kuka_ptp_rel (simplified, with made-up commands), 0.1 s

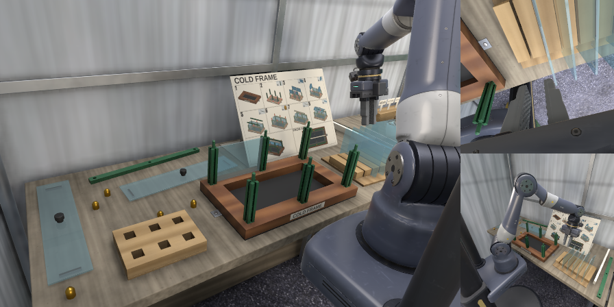R joints 37 33 81 -9 80 -30, 368 -276 183, -29 2 -96, -8 -100 0, 20. Torso joints 535. Base. Camera -154 569 504, 74 -49 -46, -53 -85 6

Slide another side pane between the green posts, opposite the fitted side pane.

PTP_REL {A1 0.72, A2 0.60, A3 -0.32, A4 -0.18, A5 -0.39, A6 -0.60}
